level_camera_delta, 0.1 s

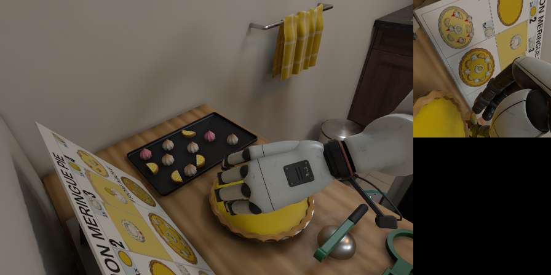R 40 423 357, -47 71 52, -85 -21 -49, 17, tips 19 46 176, 30 85 178, 6 84 177, -18 79 173, -40 82 155. Camera 1370, -3 60 80, 100 6 0

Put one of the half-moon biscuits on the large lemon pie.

R501503500500500500485t501505499i500496499m500501500r500500500
